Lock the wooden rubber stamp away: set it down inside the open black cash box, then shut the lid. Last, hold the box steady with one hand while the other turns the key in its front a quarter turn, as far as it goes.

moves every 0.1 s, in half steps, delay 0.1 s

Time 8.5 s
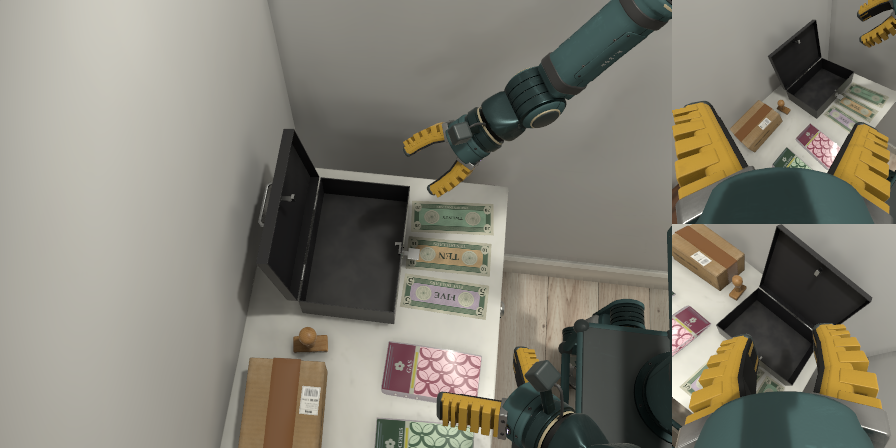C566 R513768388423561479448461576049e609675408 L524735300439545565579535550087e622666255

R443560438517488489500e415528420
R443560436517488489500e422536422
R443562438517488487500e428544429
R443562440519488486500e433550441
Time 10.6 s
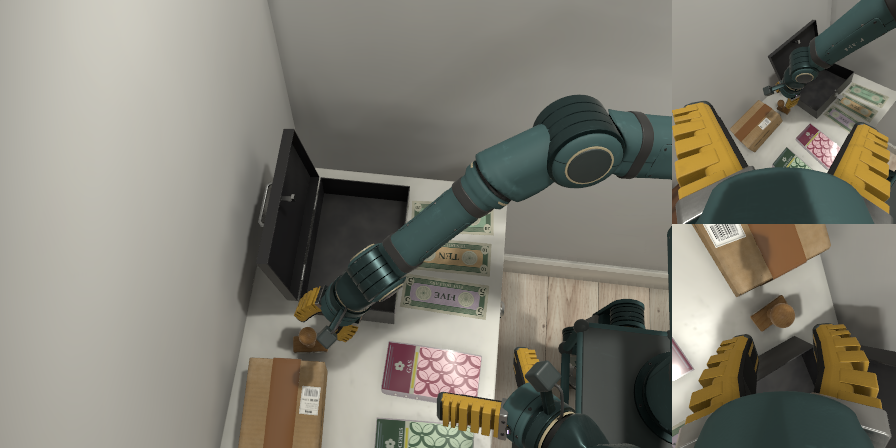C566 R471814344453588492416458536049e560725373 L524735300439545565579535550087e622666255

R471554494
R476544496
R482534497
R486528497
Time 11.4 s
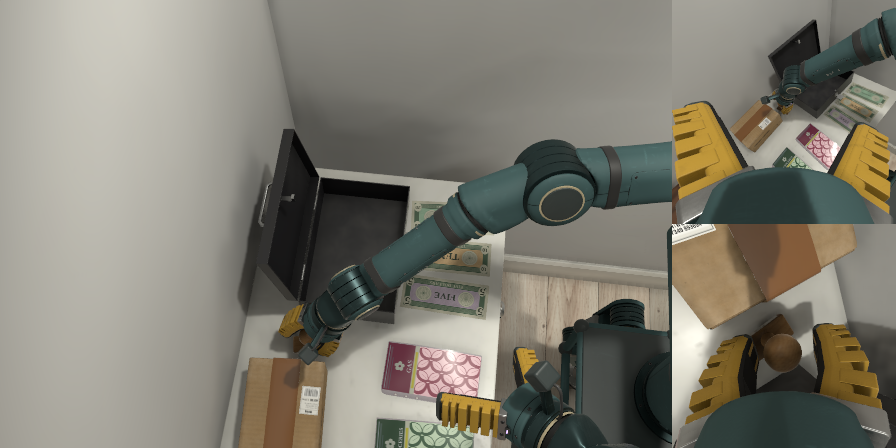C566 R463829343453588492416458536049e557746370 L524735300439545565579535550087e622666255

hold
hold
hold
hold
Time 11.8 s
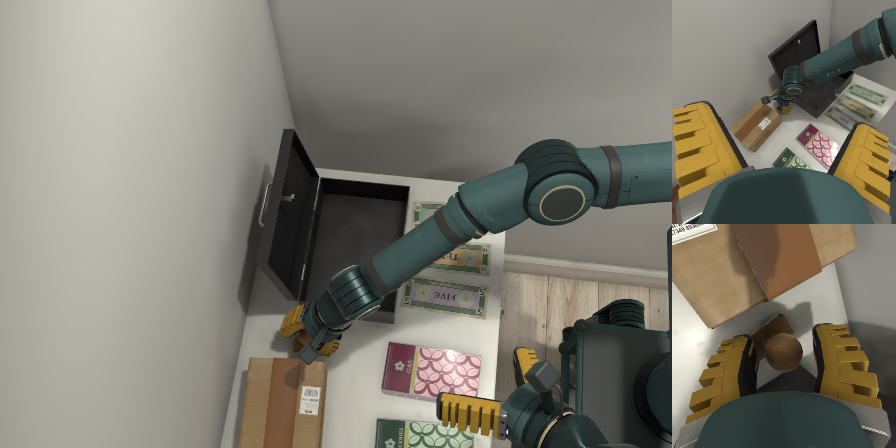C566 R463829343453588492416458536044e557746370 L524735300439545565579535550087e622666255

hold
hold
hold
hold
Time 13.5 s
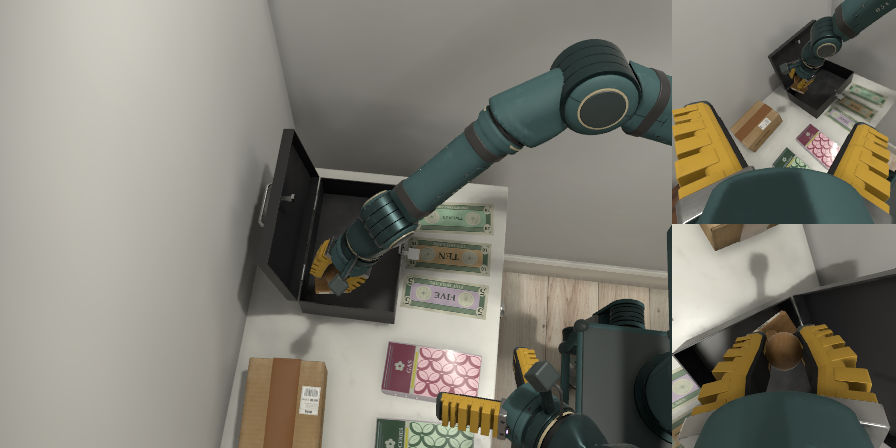C566 R477805368452587492417458536024e567712393 L524735300439545565579535550087e622666255

R526500600e526490572
R526504598e526496572
R523524586e517512563
R520550571e504530548
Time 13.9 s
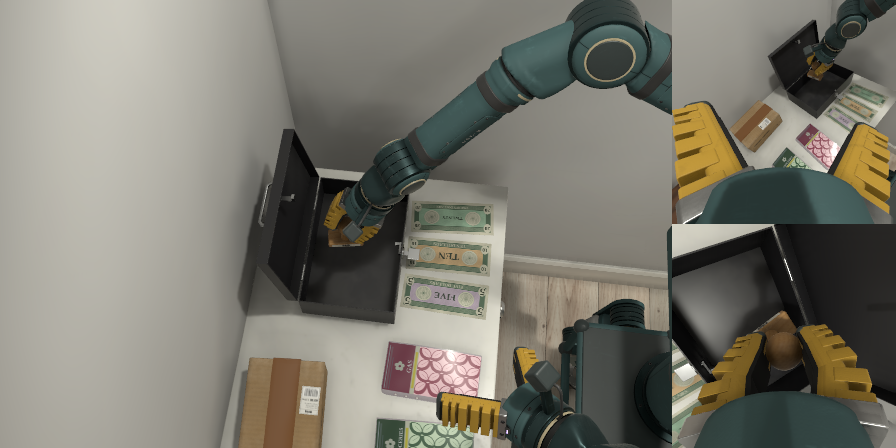C566 R483805386452587492417458536024e571710404 L524735300439545565579535550087e622666255

R509574541e488544521
R501580514e478548500
R502570500e477544490
R500546500e485530491
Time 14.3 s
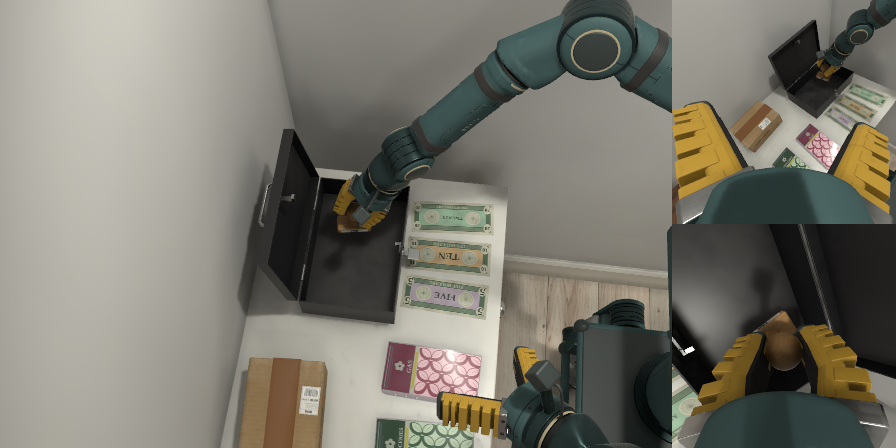C566 R485819396452588491417458536024e570719410 L524735300439545565579535550087e622665255

R500532500e489522493
R500526498
R500516498
hold
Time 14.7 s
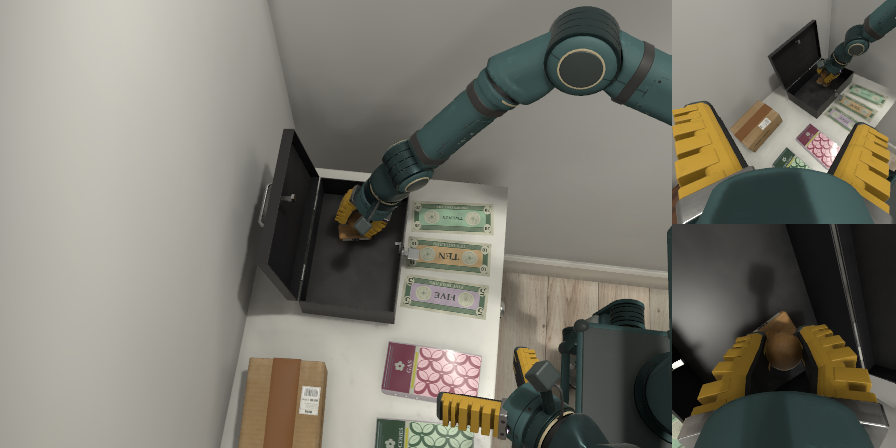C566 R485828396452587492417458536024e567724409 L524735300439545565579535550087e622666255

hold
hold
R502504500500500500532
hold
hold
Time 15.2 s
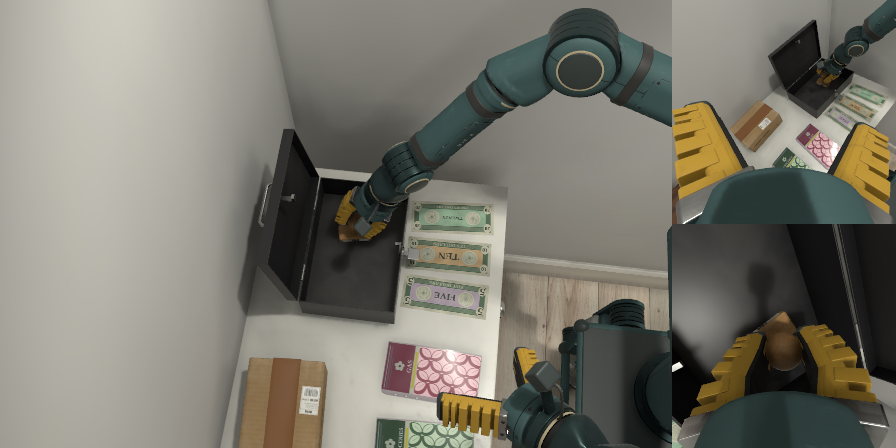C566 R485828396452587492417458536024e567724409 L524735300439545565579535550087e622666255

hold
hold
hold
R502490502
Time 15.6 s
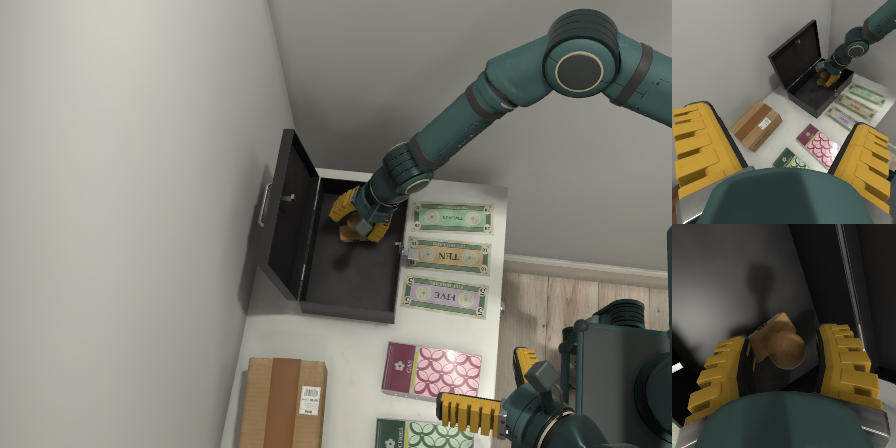C566 R485828396452587492417458536053e567725409 L524735300439545565579535550087e622666255

R508474501
R510448505
R509422509504498500500
R495408514508496497500
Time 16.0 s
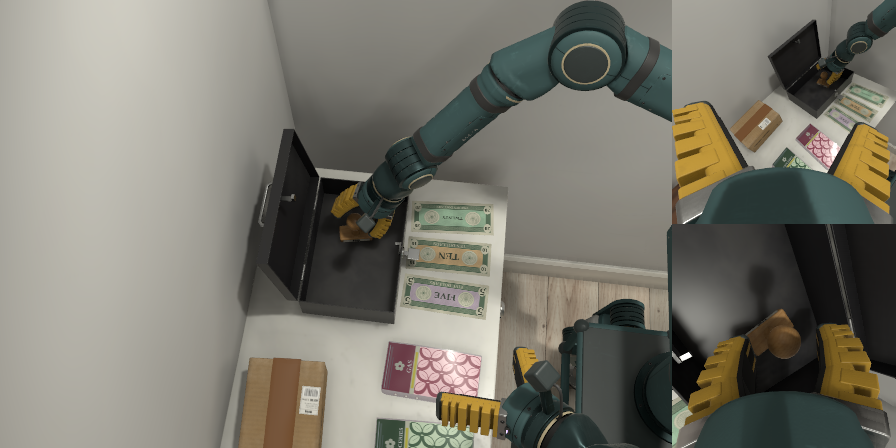C566 R487823397452587492417457536053e569720410 L524735300439545565579535550087e622666255

R475404518514494499500e522458504
R460406525516492499500e514472499
R456406524518490499500
R456408526518490499500
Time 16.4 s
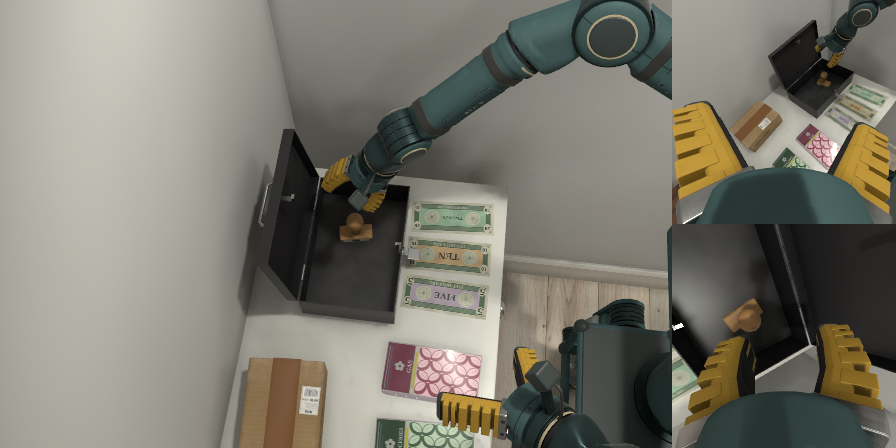C566 R482802401453588497415455528053e574710411 L524735300439545565579535550087e622666255

R454408526518490499500
R444424526514492499500
R429456522510494499500
R429494518508498499500
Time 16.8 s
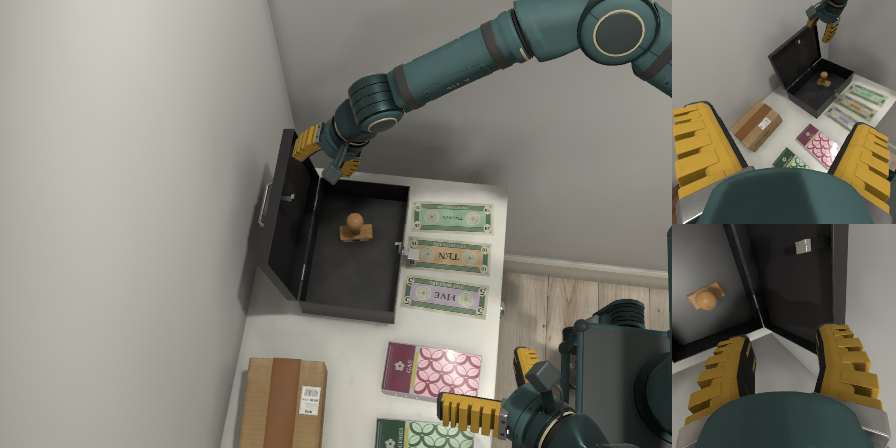C566 R472783406454588505413453516053e573711410 L524735300439545565579535550087e622666255

R443528511
R460542507
R474544504
R484532503
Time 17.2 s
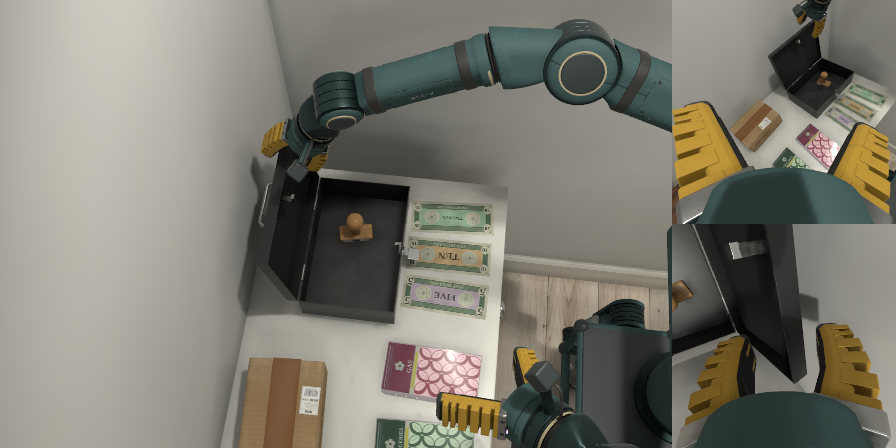C566 R460786409454589507412454514053e565726405 L524735300439545565579535550087e622666255

hold
hold
R500500500
hold
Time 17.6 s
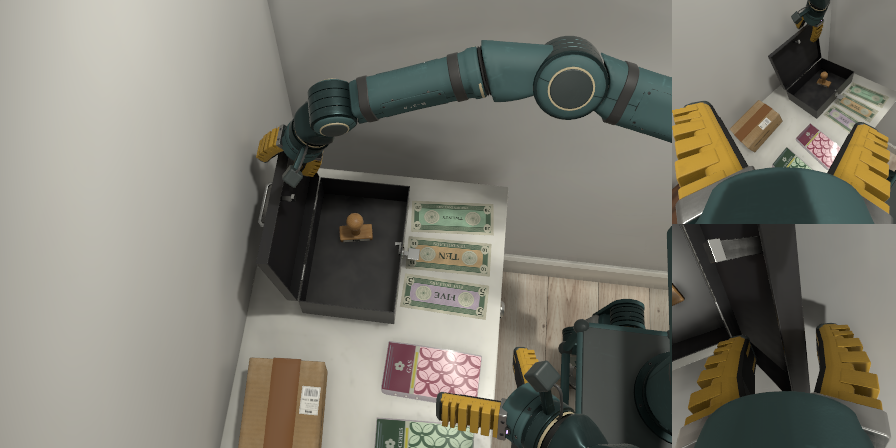C566 R458790409454588508413453514053e563731403 L524735300439545565579535550087e622666255

hold
hold
R518496495500500504500
R537492491500500506495e530426522
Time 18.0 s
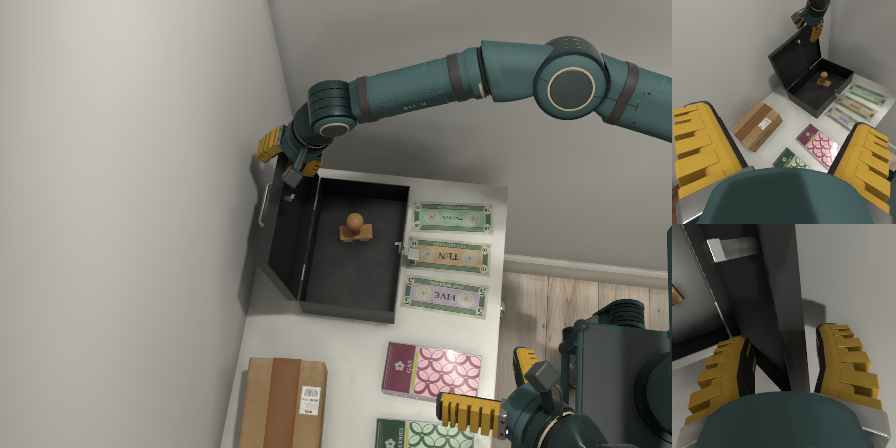C566 R458790409454588508413453514053e563731403 L524735300439545565579535550087e622666255

R559490491501500508500
R571492488503500510500
R583500485503500512500
R591512483501500514500
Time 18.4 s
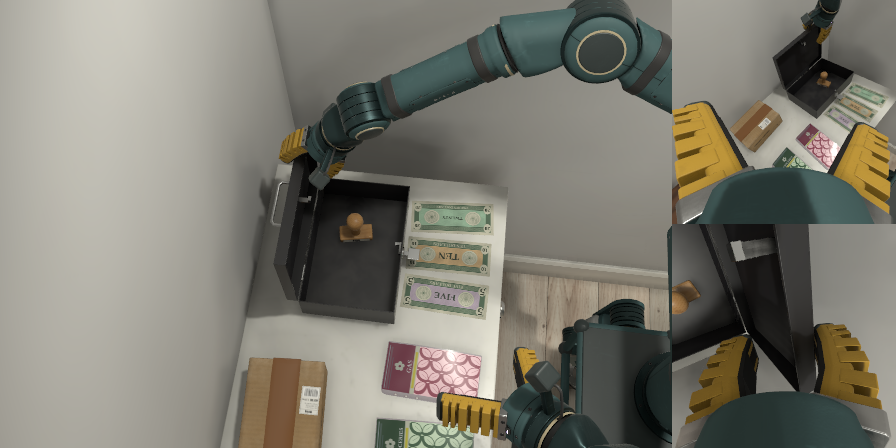C566 R469788407448585509416447513050e571713408 L524735300439545565579535550087e622665255

R581522488501500512500
R557528489501500508500
R537532491500500504500
R533534491500500502500
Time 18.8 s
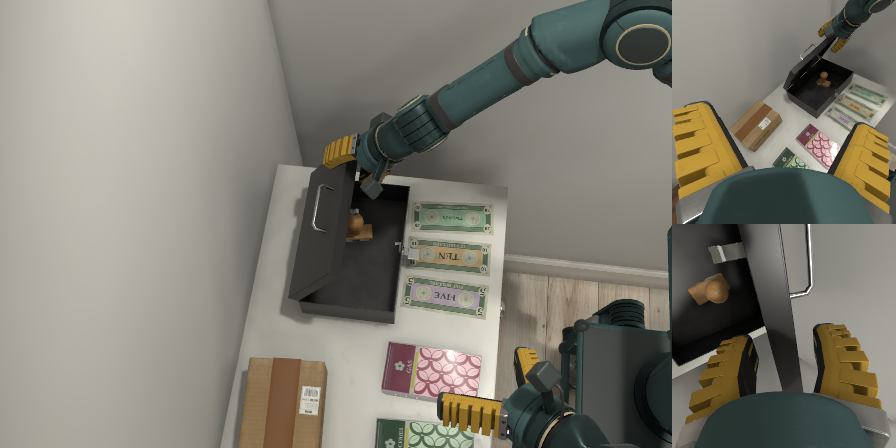C566 R485792405440579510422439513050e578697398 L524735300439545565579535550087e622665255

R536532493500500504500
R544544493501500508500
R548558494503500510500
R544566497505500512500
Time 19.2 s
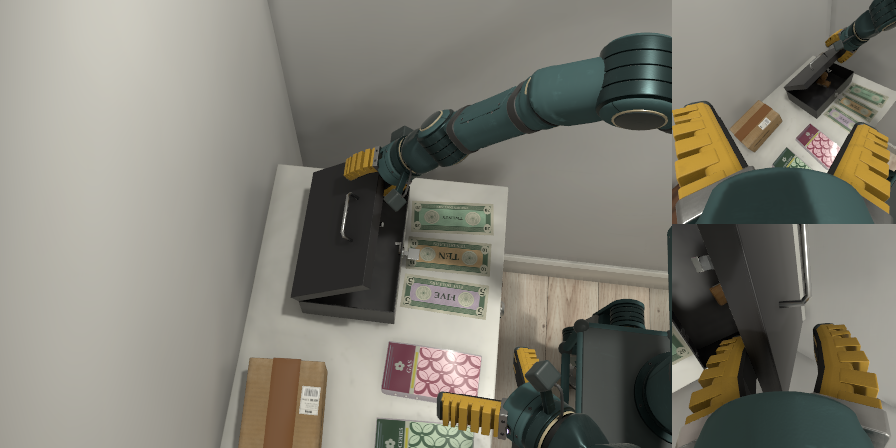C566 R494800403437577509424437513050e573698373 L524735300439545565579535550087e622665255

R540566499503502512500 L500500502500500500460
R532556497503502510500 L496512504496500498460
R528548498502500506500 L492532507490500495460
R524532496 L485558513481500489460
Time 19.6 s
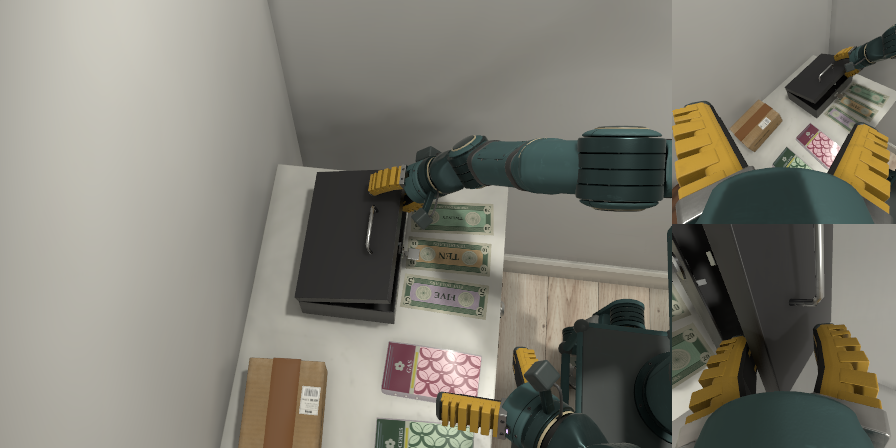C566 R502813402431572511429430511050e568712355 L524736301439546565579535550084e622666255

R522518496 L479580520473502484460
R516502497496504498500 L476590524467502485474
R508486499492508497500 L476594524465500487500
R504470502485514493500 L478592526463502491500
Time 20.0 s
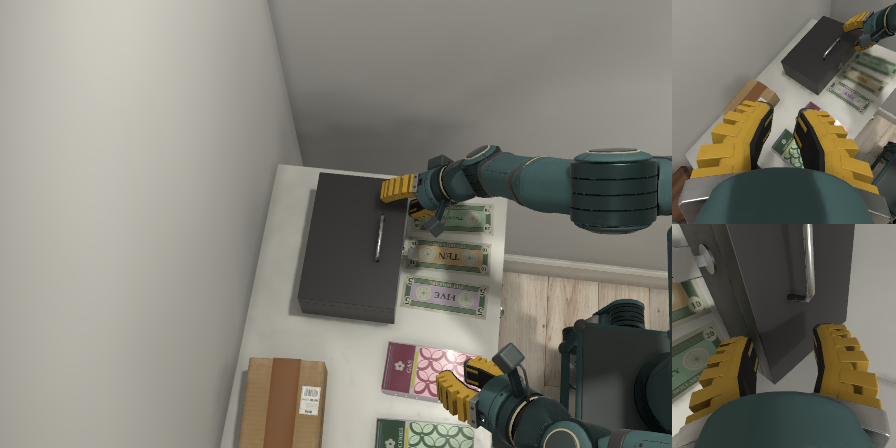C566 R507818401431571511430430512050e567715352 L520752304445563555583536542021e609668257

R502458502479520490500 L478590526461502493500
R498458500475524488500 L478586528462504497500
R490464501475526488500 L479584534462504503500
R482476499475526488500 L479580538464506507500
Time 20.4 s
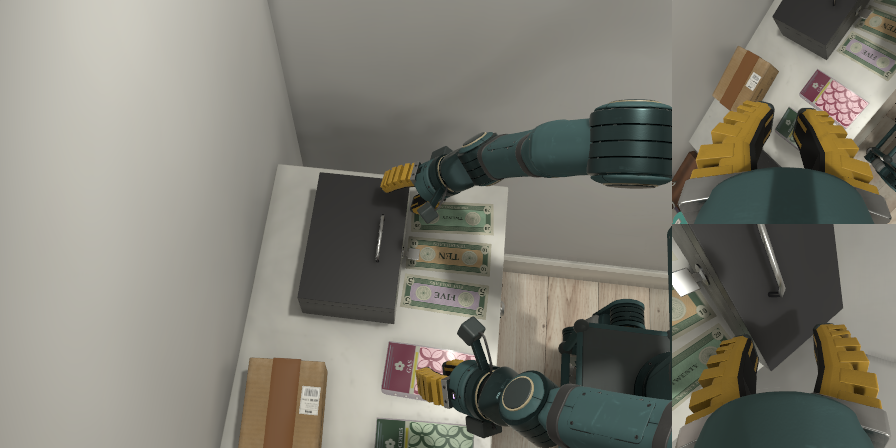C566 R507810401437577510429438532050e571702363 L515772310450579536586541529021e591672266

R472486498475526488500 L479576542465508511500
R466494501475526488500 L482572552467510517500
R462498503475524488500 L485566559470510520500e432552556
R460500501473526488500 L489566567474512524500
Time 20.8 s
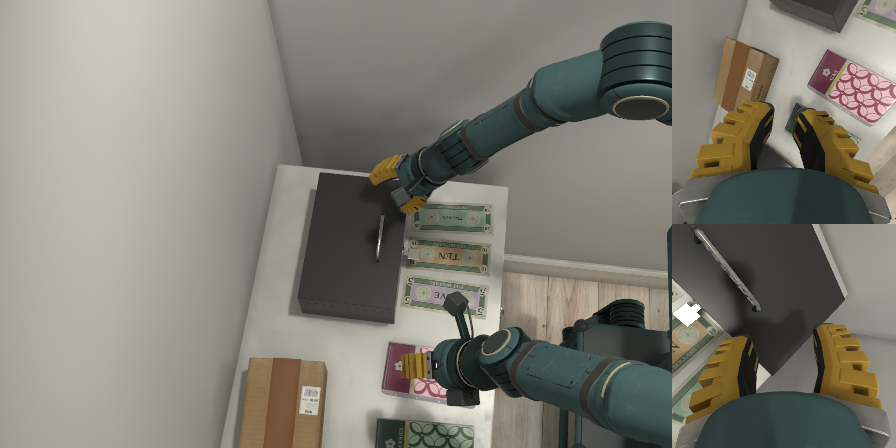C566 R502807401446584507432452556050e575696384 L510788319445581518584554512021e575682275

R458500501473526490500 L494564575478516528500
R460502497473526490500e498548576 L500562580482516529500
R459502495473524488500e492550553 L507560586488518531500
R460504497473524488500e489552541 L517558593495520533500
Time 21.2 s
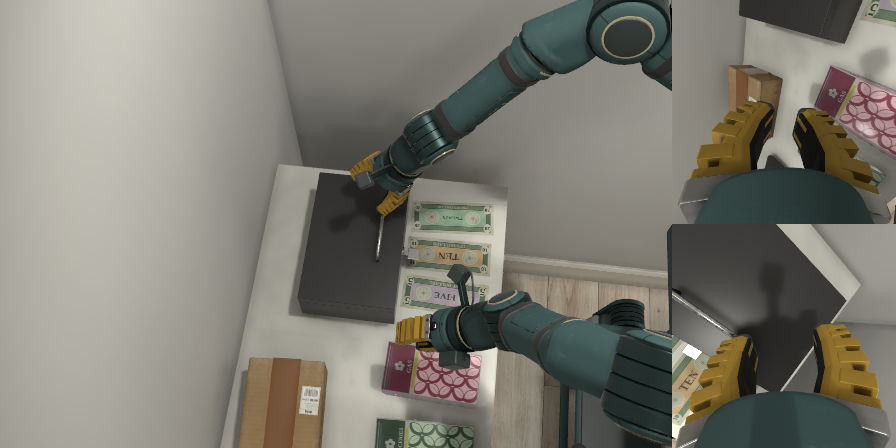C566 R493807402454589500443470576050e576704407 L509802335432572511572569493021e561695289

R460506499473526488500e487556535 L525556594499520532500
R460512497475526488500e484564531 L537554591504520530500
R460520497477524490500e482570524 L545550587508520527500
R472536498483516493500e483566517 L548548580510520525500
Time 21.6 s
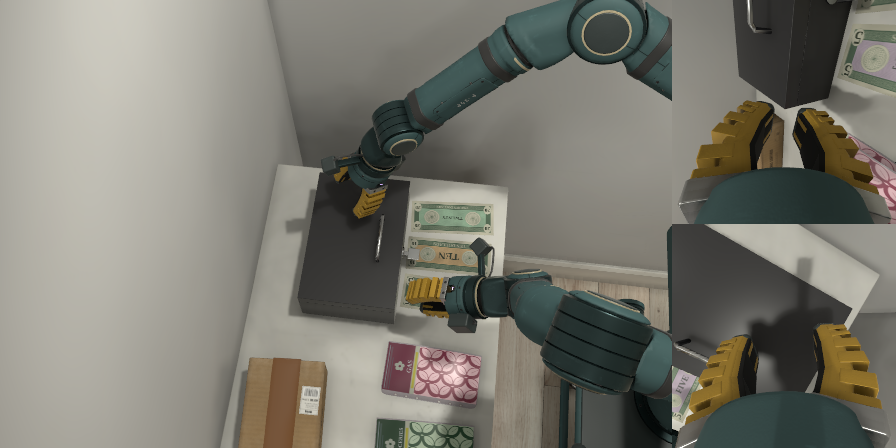C566 R484808401461592490457491590050e573717415 L514815355419555522552584483021e553713306

R488548499492508497500e489552511 L554546574512518523500
R498546500e490536503 L549538560512516519500
R500536500 L535526541509512513500
R500520498 L520514523505506508500
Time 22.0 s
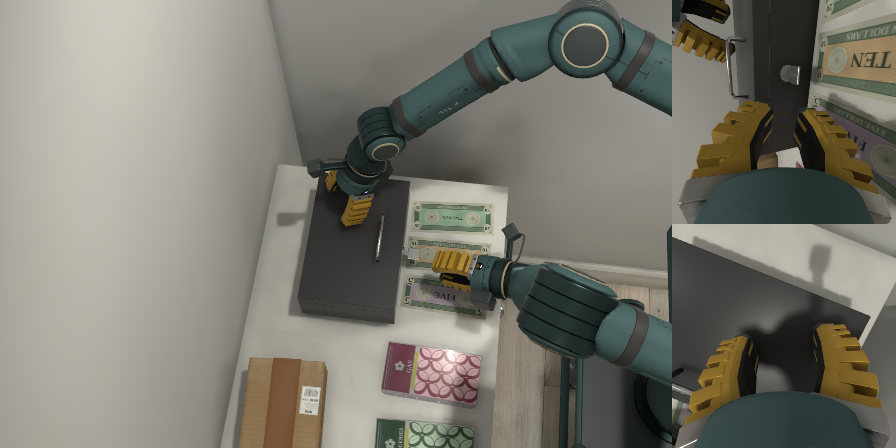C566 R480817401464592486464500593050e570729418 L525824371415538536535592484021e551730319

R500510500500500500496
hold
hold
hold
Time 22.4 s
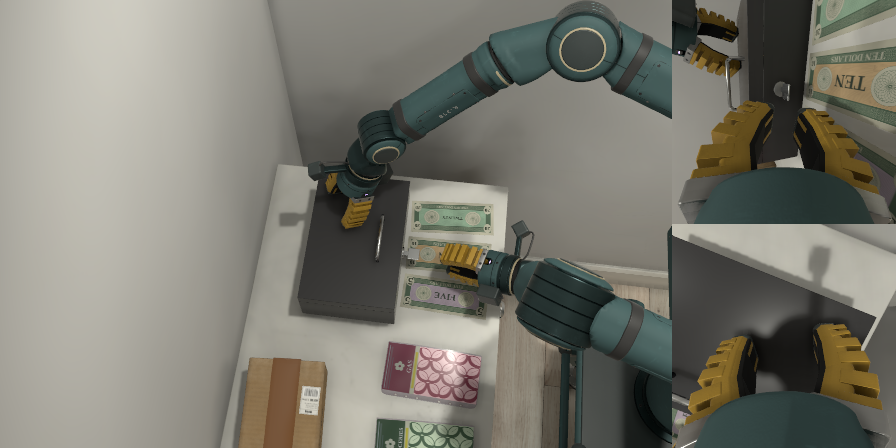C566 R480818401464592486464500593050e570730418 L528826374415534539531594485021e552733322

hold
hold
hold
hold
hold
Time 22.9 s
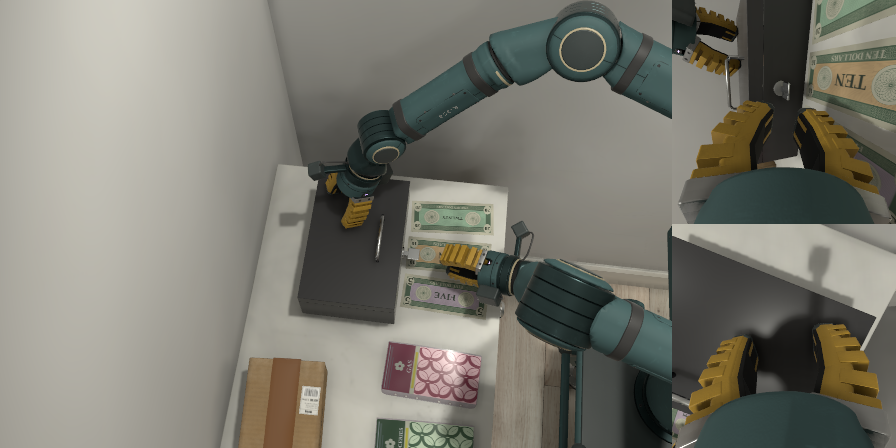C566 R480818401464592486464500593049e570730418 L528826374415534539531594485021e552733322

hold
hold
R502510500500500500496 L498502502
R502510500500500500508 L496502502
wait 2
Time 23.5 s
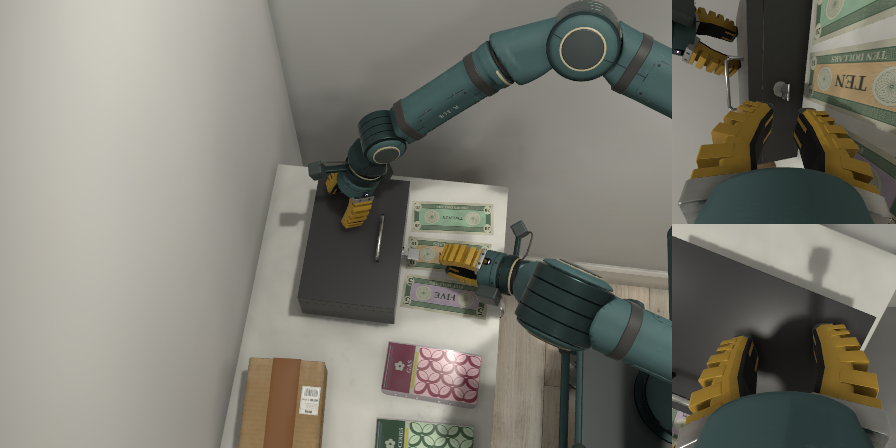C566 R480818401463592486464500593049e570730418 L527826374415535539531594485021e552734322

R500510500500500498490
R500510500500500500497
hold
R502510500500498498490
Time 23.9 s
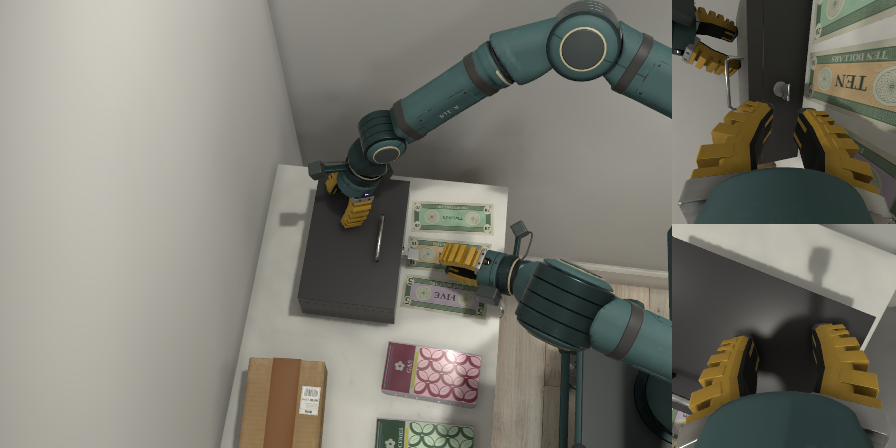C566 R480818401463592486465500594043e570730418 L527826374415535539531594485021e552734322

R500512500500498498507
hold
R500500500500500500500
hold
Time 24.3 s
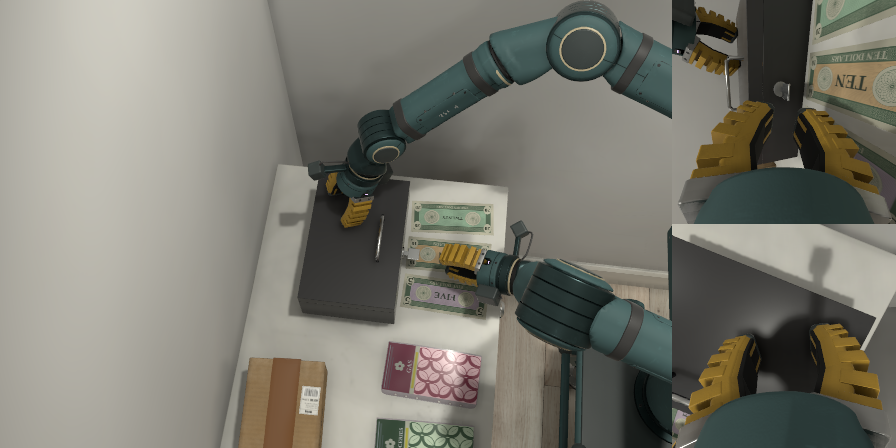C566 R480818401463592486464500593047e570730418 L527826374415535539531594485021e552734322

hold
hold
hold
R500506500 L485510507
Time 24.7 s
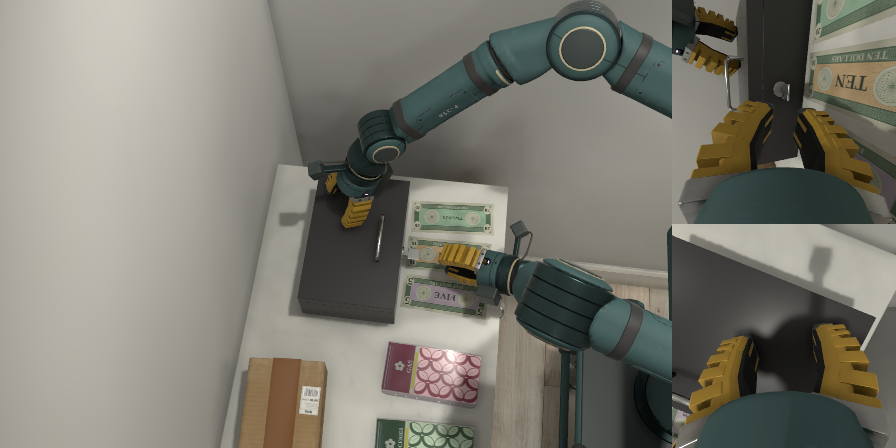C566 R480818401463592486464500593049e570730418 L527826374415535539531594485021e552734322

R500510500 L469522514
L457528517
L453528520
L459520519
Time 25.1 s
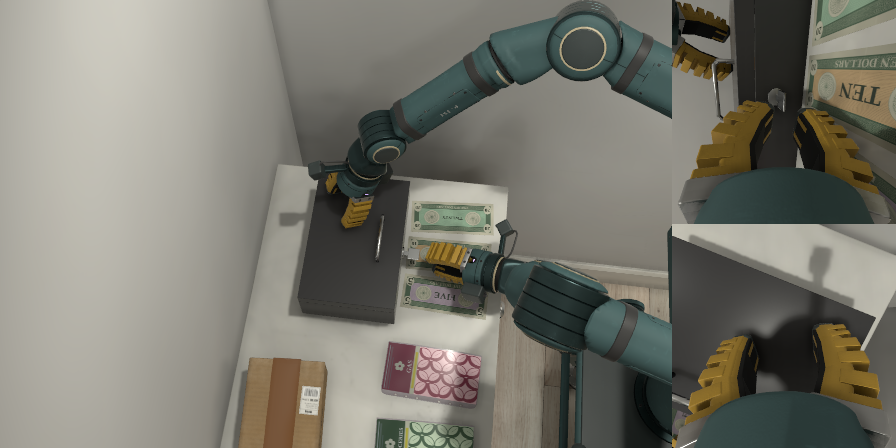C566 R480818401463592486464500593049e570730418 L520831377415535539531594485021e551737323

L467512517
L473506514
L475502512
L485502507
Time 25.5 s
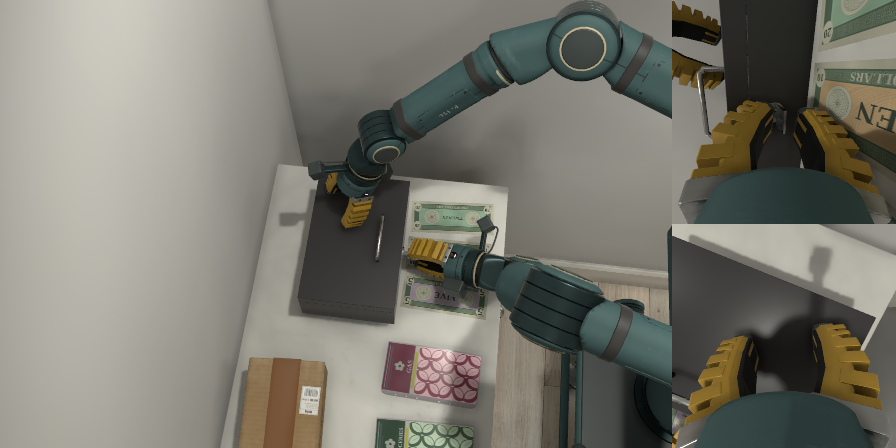C566 R480818401463592486464500593049e570730418 L513833381415534539531594485021e551741323

hold
hold
L500500500500500500479
hold
hold
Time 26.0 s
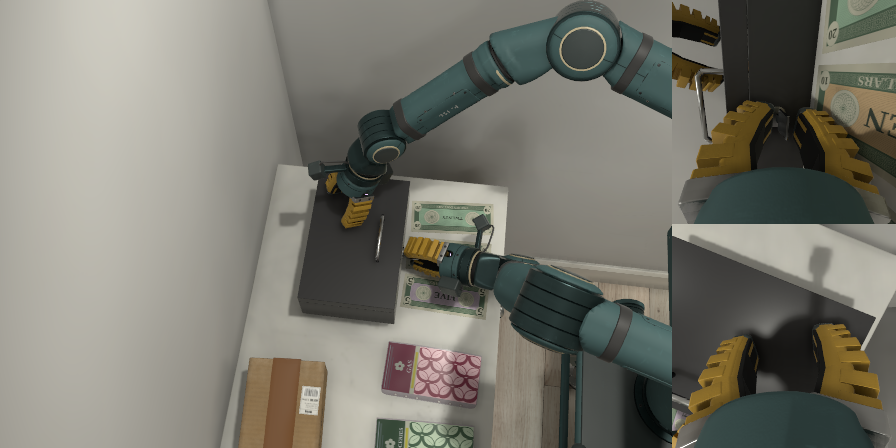C566 R480818401463592486464500593049e570730418 L512833381415535539531594485021e551741323

hold
hold
hold
hold
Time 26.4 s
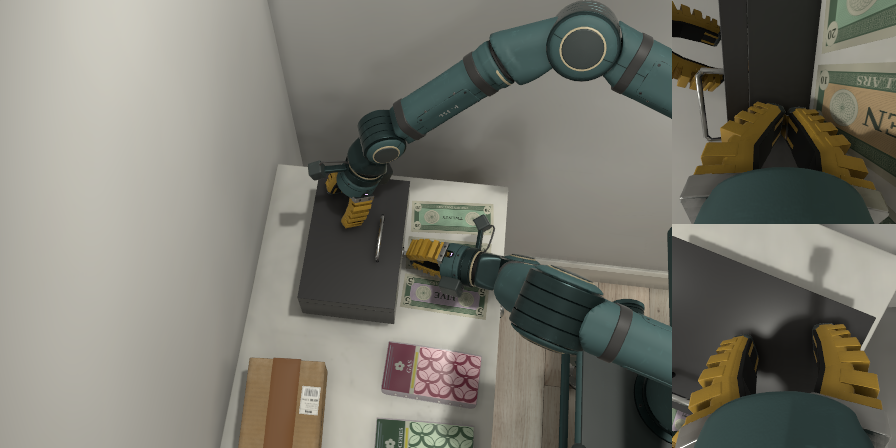C566 R480818401463592486464500593049e570730418 L512833381415534539531594485002e551741323

hold
L496500502517494493500
L496500502537486483500
L496500500556478474500
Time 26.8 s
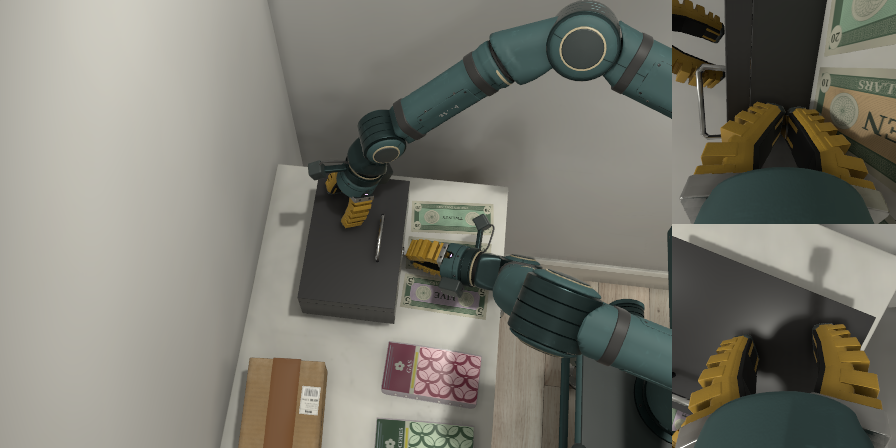C566 R480818401463592486464500593049e570730418 L512833381415534540534594494002e550742322

L496500500572472466500
L496500500581466459500e477548436
L496500500589464457500
L496500500589464457500
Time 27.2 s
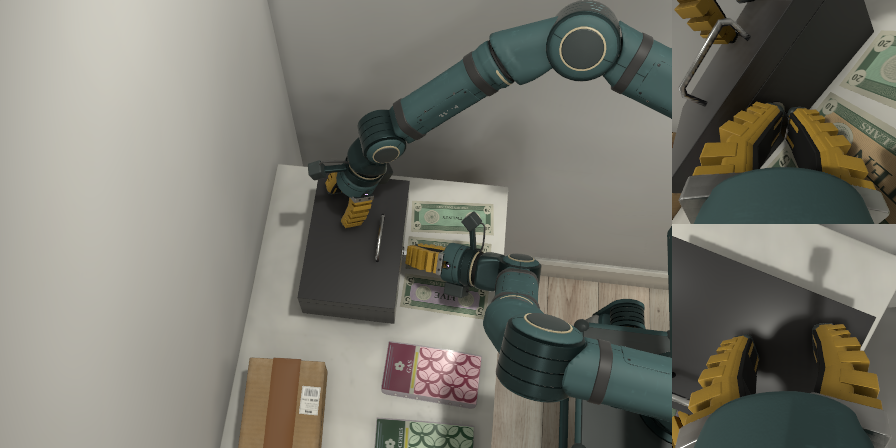C566 R480818401463592486464500593049e570730418 L512833381415534539551571549004e546750310

L498500500591464457500
L498500500583468459500e499568440
L498502500572472466500
L498502500558478473500
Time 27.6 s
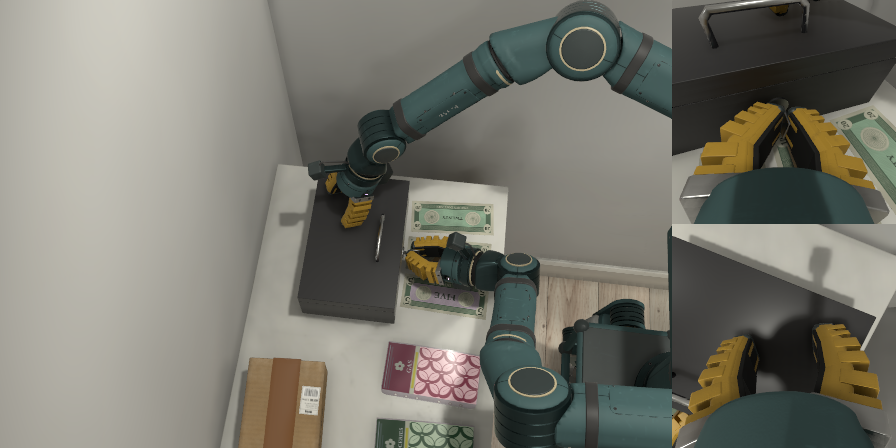C566 R480818401463592486464500593049e570730418 L512833381415534540545511589002e544765296

L498502500544484478500
L498502500525490488500
L498502500510496495500
hold
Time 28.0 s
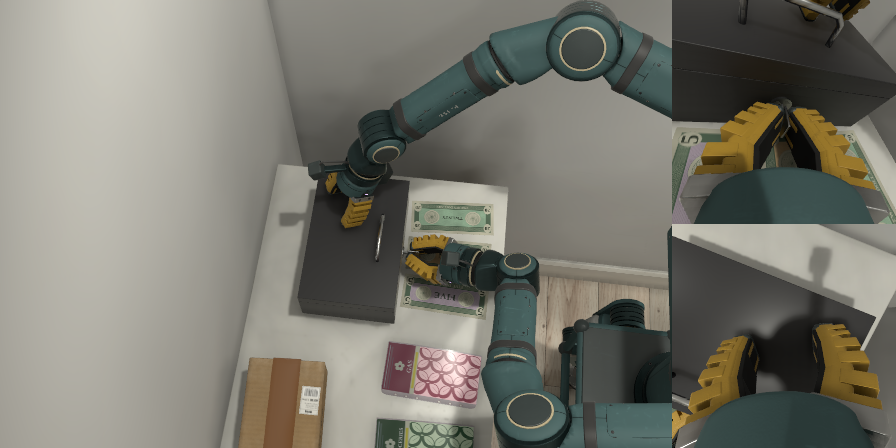C566 R480818401463592486464500593049e570730418 L512833381415534539535482592003e545773290

hold
L498502500502500498528
hold
hold
hold
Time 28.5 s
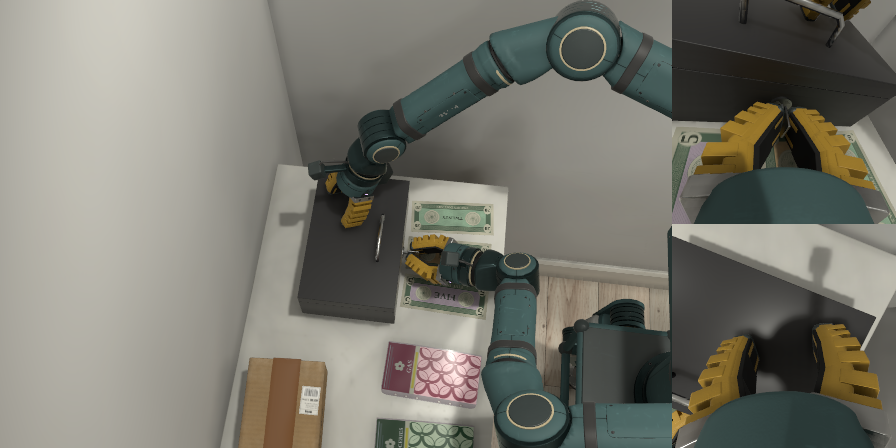C566 R480818401463592486464500593049e570730418 L512833381415534540535482592003e545773290

hold
hold
R500502500 L506496498
R500486500 L517490493
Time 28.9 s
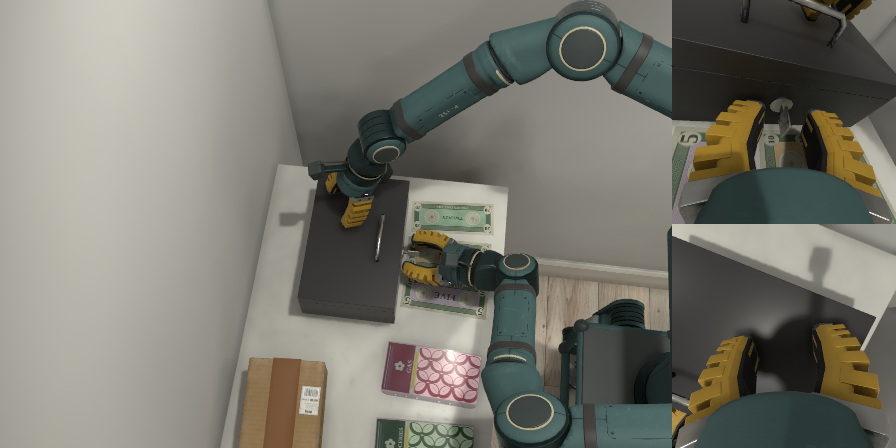C566 R480818401463592486464500593049e570730418 L512833381415534540535481592036e545774290

R502462502500500500538 L533482485500500500540
R508438503 L546470478500500500540e495480482
R519428507 L554460474500500500540e494474480
R527432508 L550456476500500500540
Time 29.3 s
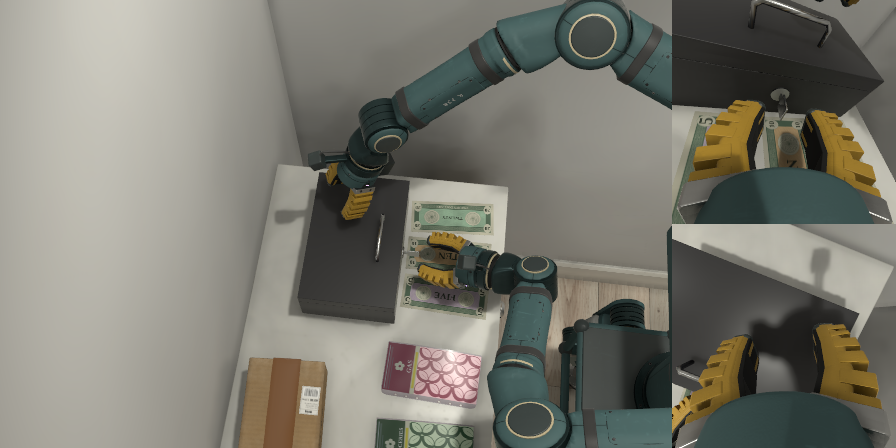C566 R481809402463592486464500593049e572725419 L520828378415535540535481592036e545771287

R525440510 L543460481500500502540
R519460509 L531472486500500502540
R510476505 L517482491500500500540
R504492502 L506494498500500500540
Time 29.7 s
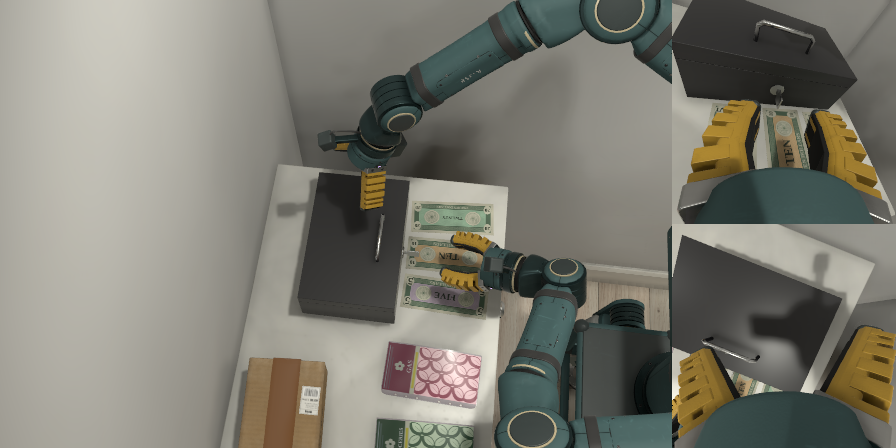C566 R486798404463592486464500593087e578714422 L529821374415534540536481591053e544767283

R502498500 L502500500500498500521
hold
L500500500500500500500
hold
